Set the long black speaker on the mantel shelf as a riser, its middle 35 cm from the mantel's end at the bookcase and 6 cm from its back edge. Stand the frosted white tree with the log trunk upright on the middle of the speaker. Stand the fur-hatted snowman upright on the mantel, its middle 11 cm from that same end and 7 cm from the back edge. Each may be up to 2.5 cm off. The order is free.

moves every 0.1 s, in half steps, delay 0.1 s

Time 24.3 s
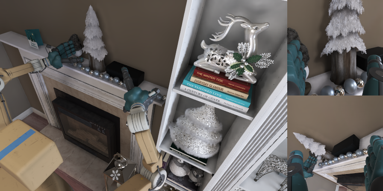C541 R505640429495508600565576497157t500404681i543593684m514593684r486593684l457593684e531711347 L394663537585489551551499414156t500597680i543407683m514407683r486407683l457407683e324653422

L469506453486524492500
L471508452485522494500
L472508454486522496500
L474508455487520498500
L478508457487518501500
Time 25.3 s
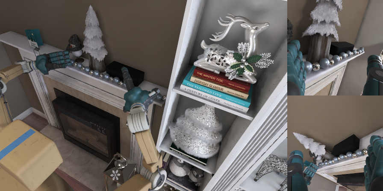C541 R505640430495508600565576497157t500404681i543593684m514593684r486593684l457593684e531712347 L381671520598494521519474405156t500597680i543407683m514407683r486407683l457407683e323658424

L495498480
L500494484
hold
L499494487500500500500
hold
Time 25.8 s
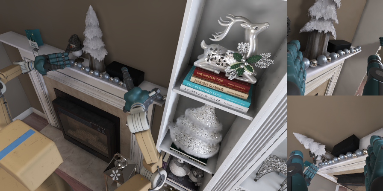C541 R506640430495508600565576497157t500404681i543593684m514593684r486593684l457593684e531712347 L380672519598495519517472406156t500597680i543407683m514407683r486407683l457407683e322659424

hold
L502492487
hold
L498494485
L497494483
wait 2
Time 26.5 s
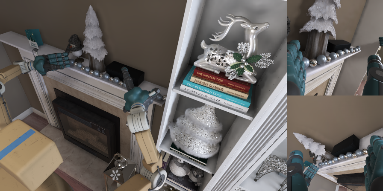C541 R505640429495508600565576497157t500404681i543593684m514593684r486593684l457593684e531712347 L380672518598495519517472406156t500597680i543407683m514407683r486407683l457407683e321659423

hold
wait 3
L504488486505500497500
L513476486511498491500
L524466486520496486500
L530454488527494483500
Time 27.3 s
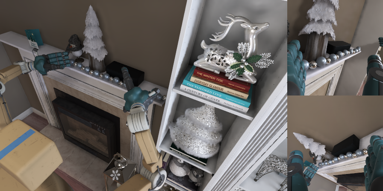C541 R505640430495508600565576497157t500404681i543593684m514593684r486593684l457593684e531712347 L382669518597489520517477404156t500597680i543407683m514407683r486407683l457407683e321659423

L534446488531490478500
L535442489534486474500
L532440491534482474500
L528442493532476475500
L524448493527474475500
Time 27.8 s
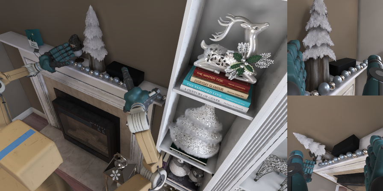C541 R506640430495508600565576497157t500404681i543593684m514593684r486593684l457593684e531712347 L391655519589462524526503404156t500597680i543407683m514407683r486407683l457407683e322656422

L519456494523472480500
L517464493519472485500
L510470494514474488500
L509478495510478490500
L505484493506484494500
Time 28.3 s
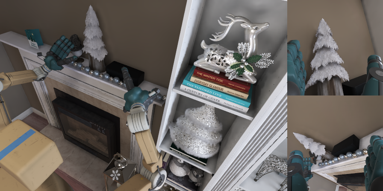C541 R505640429495508600565576497157t500404681i543593684m514593684r486593684l457593684e531711347 L396646520574443535551514415156t500597680i543407683m514407683r486407683l457407683e322655422

L502490492503490498500
L498492492
hold
L499492489
hold
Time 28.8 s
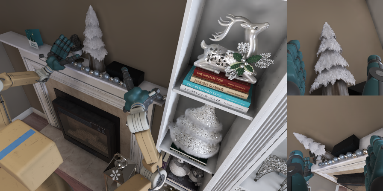C541 R505640430495508600565576497157t500404681i543593684m514593684r486593684l457593684e531711347 L397645521571441538556514419156t500597680i543407683m514407683r486407683l457407683e323654421

hold
L498496492501498502500
L504500500501490506500
L514508508500478512500
L520518512499472519500
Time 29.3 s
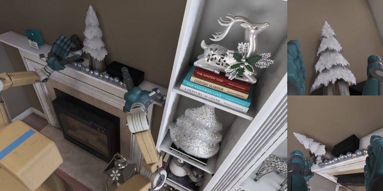C541 R505640430495508600565576497157t500404681i543593684m514593684r486593684l457593684e531711347 L398646522570442542560517422156t500597680i543407683m514407683r486407683l457407683e322654421

L526526510498470524500
L528530505499474526500
L526528497498480524500
L517518493498488517500
L506504490499496510500
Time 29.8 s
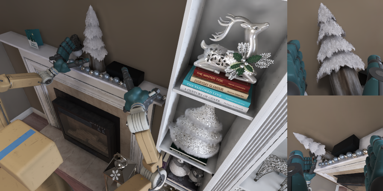C541 R506640429495508600565576497157t500404681i543593684m514593684r486593684l457593684e531712347 L406654526569457558572530437156t500597680i543407683m514407683r486407683l457407683e318656419

hold
hold
hold
hold
hold
L488484484t500495500i500505500m500505500r500505500l500505500
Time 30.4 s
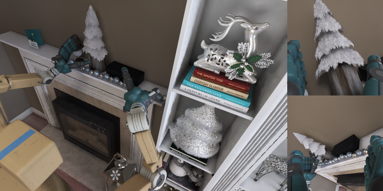C541 R505640430495508600565576497157t500404681i543593684m514593684r486593684l457593684e531711347 L407655526570459559571532437156t500597680i543407683m514407683r486407683l457407683e318657419

L493476476t500490500i500510500m500510500r500510500l500510500e458564499
L499470478t500488500i500512500m500512500r500512500l500512500e467562503
L503464480t500489500i500510500m500510500r500510500l500510500e489528501
L506462483t500498500i500501500m500501500r500501500l500501500e486560512
L511462487t500488503i500504501m500504501r500504501l500504501
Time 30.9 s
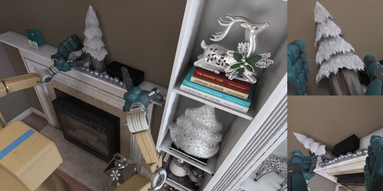C541 R505640430495508600565576497157t500404681i543593684m514593684r486593684l457593684e531711347 L408649525570459559571532438138t500584681i543420684m514420684r486420684l457420684e310670420

L509468492t500498499i500502500m500502500r500502500l500502500
L510474497t500493501i500503500m500503500r500503500l500503500
L509482495t500485502i500506501m500506501r500506501l500506501
Lt500502499i500499500m500499500r500499500l500499500
Lt500495500i500502500m500502500r500502500l500502500
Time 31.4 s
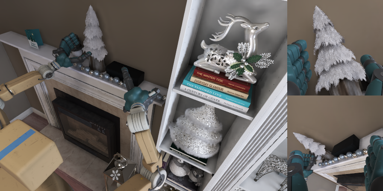C541 R505640430495508600565576497157t500404681i543593684m514593684r486593684l457593684e531711347 L411643527570460559571532438124t500574683i543424685m514424685r486424685l457424685e310685425

Lt500508498i500498499m500498499r500498499l500498499
Lt500506498
Li500498499m500498499r500498499l500498499
L500496491498500501500
L502488496495500503500t500498500i500501500m500501500r500501500l500501500
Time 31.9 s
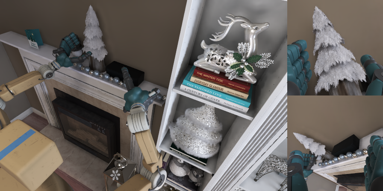C541 R506640429495508600565576497157t500404681i543593684m514593684r486593684l457593684e531712347 L411643526570460559571532438132t500580681i543422684m514422684r486422684l457422684e311685425

L503480501489498504500t500501500i500501500m500501500r500501500l500501500
L502476503482496505500t500497500i500502500m500502500r500502500l500502500
L507476496482500508500t500500499i500501500m500501500r500501500l500501500
L508476493483500510500
L503474501481500511500
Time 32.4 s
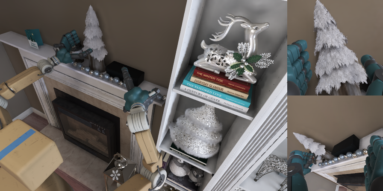C541 R505640429495508600565576497157t500404681i543593684m514593684r486593684l457593684e531711347 L413638529571472564570527434129t500579681i543424684m514424684r486424684l457424684e313683427

L500470504477500513500t500501500
L498470504477500513500
L498472504476500511500
L497472502476500511500
L497472502477502513500
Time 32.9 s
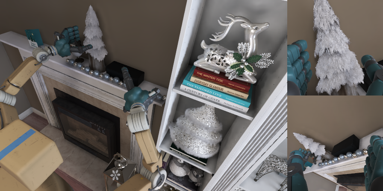C541 R505640430496508600565576497157t500404681i543593684m514593684r486593684l457593684e531712347 L413632532573494568567520429131t500580680i543424684m514424684r486424684l457424684e324686437

L497474502479502512500
L500478500483500510500
L500486496490498506500
hold
L497496495
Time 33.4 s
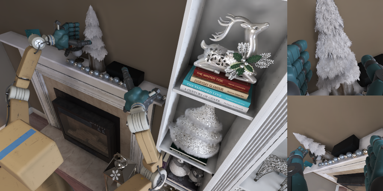C541 R506640430496508600565576496157t500404681i543593684m514593684r486593684l457593684e531711347 L412627533574511567565514426131t500580680i543424684m514424684r486424684l457424684e336684443

hold
hold
L506496503
L512494514
L526492526501502502500
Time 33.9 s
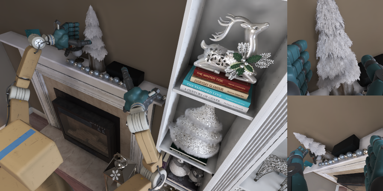C541 R505640429495508600565576497157t500404681i543593684m514593684r486593684l457593684e531711347 L413627534573511567566514426131t500580680i543424684m514424684r486424684l457424684e340684445

L543492535502502503500
L549498534
L546506529502498499500
L531510519
L518508511501498497500
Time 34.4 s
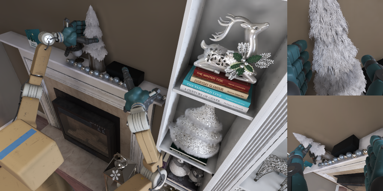C541 R506640430496508600565576497157t500404681i543593684m514593684r486593684l457593684e531711347 L424628544574511566564515425131t500580680i543424684m514424684r486424684l457424684e356684450

L508502502501498497500
hold
hold
L500496496
Lt500498500i500502500m500502500r500502500l500502500
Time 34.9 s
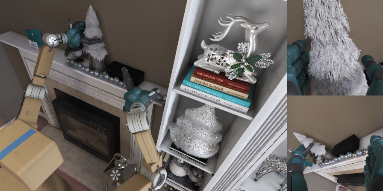C541 R505640429495508600565576497157t500404681i543593684m514593684r486593684l457593684e531711347 L426629546574510567565515426131t500580680i543424684m514424684r486424684l457424684e357685450

Lt500493500i500507500m500507500r500507500l500507500
Lt500488500i500512500m500512500r500512500l500512500
Lt500488500i500512500m500512500r500512500l500512500
Lt500488500i500512500m500512500r500512500l500512500
Lt500488500i500512500m500512500r500512500l500499500
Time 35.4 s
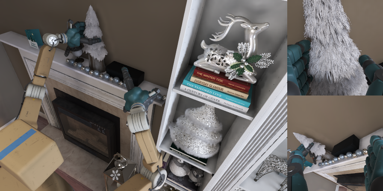C541 R506640430495508600565576497157t500404681i543593684m514593684r486593684l457593684e531711347 L425629546574510567565515426109t500570680i543435683m514435683r486435683l457435683e357685450

Lt500488500i500512500m500504500r500512500l500496500
Lt500488500i500512500m500498500r500512500
Lt500501500i500512500r500512500
Lt500502500
hold
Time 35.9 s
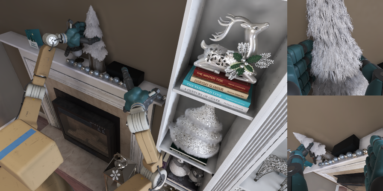C541 R506640429495508600565576497157t500404681i543593684m514593684r486593684l457593684e531711347 L425629546574510567565515426096t500562680i543440684m514440684r486440684l457440684e357685450

hold
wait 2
Lt500492500i500503500m500503500r500503500l500503500
Lt500480499i500507500m500507500r500507500l500507500
Lt500470497i500512499m500512499r500512499l500512499
Lt500471496m500513499l500513499
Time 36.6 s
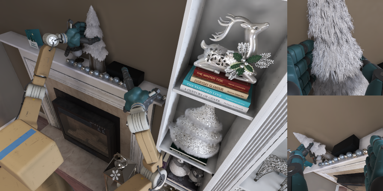C541 R506640429495508600565576497157t500404681i543593684m514593684r486593684l457593684e531711347 L426629546574510567565515426092t500559680i543442684m514442684r486442684l457442684e357685450

Lt500470496i500514499m500515499r500514499l500515499
Li500514499r500514499
hold
L498496497
L497486495
L497472495
L499444494t500469495i500514499m500514499r500514499l500514499
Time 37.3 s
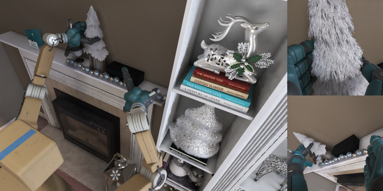C541 R505640430495508600565576497157t500404681i543593684m514593684r486593684l457593684e530711347 L426629546574511567565514426088t500558680i543444683m514444683r486444683l457444683e359683451

L500416491t500469495i500514499m500514499r500514499l500514499
R502496487503500501500 L501400486
L500400484
R501496493 L501420486
R498494497500500500500 L499446489
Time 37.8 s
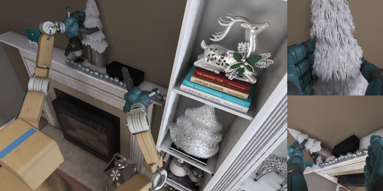C541 R506640429496507600565576497157t500404681i543593684m514593684r486593684l457593684e531712346 L425609546574511566565514425086t500557680i543445683m514445683r486445683l457445683e371662447

L499472494
L497486495
hold
hold
L512492481
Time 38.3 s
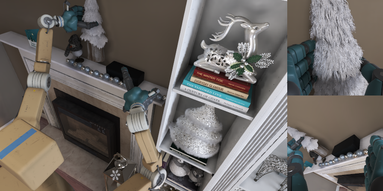C541 R505640430496508600565576497157t500404681i543593684m514593684r486593684l457593684e530712347 L425605547574511567565514426086t500557680i543445683m514445683r486445683l457445683e372659446

L526492476
L549494468
L568494462
L585494454
L593494450502502499500
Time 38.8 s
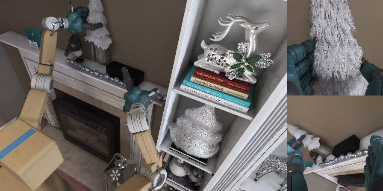C541 R505640430496508600565576497157t500404681i543593684m514593684r486593684l457593684e531712347 L437604541573511567566515426086t500557680i543445683m514445683r486445683l457445683e378665448

L594494447
R499496494 L592494448
L592492448
L592492448
L589494450
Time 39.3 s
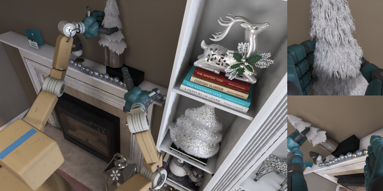C541 R505640430496508600565576497157t500404681i543593684m514593684r486593684l457593684e530712347 L463604529574510567565515426086t500557680i543445683m514445683r486445683l457445683e393669447

L578498456502502499500
L554506470
L528516484
L509520495
L502514499
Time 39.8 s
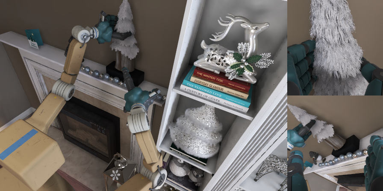C541 R506640429496508600565576497157t500404681i543593684m514593684r486593684l457593684e530712348 L479608522574510567565515426086t500557680i543445683m514445683r486445683l457445683e401673446

L500504496
hold
hold
hold
L502498495t500477498i500510500m500511500r500510500l500511500
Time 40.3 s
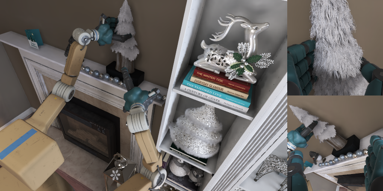C541 R506640429496508600565576497157t500404681i543593684m514593684r486593684l457593684e530712347 L479609522574509566565515425086t500557680i543445683m514445683r486445683l457445683e401674447

Lt500492500i500503500m500504500r500503500l500504500
Lt500501500i500499500m500499500r500499500l500499500
Lt500501500i500499500m500499500r500499500l500499500
Lt500502500i500498500m500498500r500498500l500498500
Lt500502500i500498500m500498500r500498500l500498500
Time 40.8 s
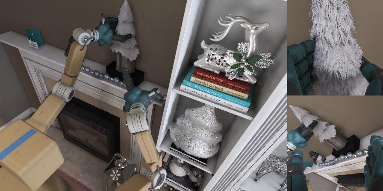C541 R505640430496508600565576497157t500404681i543593684m514593684r486593684l457593684e530712347 L479609522574509566565515425091t500559680i543443683m514443683r486443683l457443683e401675447

Lt500506500i500495500m500495500r500495500l500495500
L502498495t500512500i500490500m500488500r500491500l500488500
Lt500515500i500486500m500483499r500486500l500483499
Lt500515500i500488500m500482499r500488500l500482499
Lt500510500m500490500l500492500
Lm500497500
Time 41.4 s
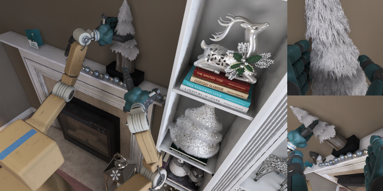C541 R506640429496508600565576497157t500404681i543593684m514593684r486593684l457593684e530712348 L480610522574509566565515425122t500574680i543426683m514426683r486426683l457426683e401675447

Lm500501500l500501500
Lm500501500l500501500
hold
L493496488
L486494480501500502500
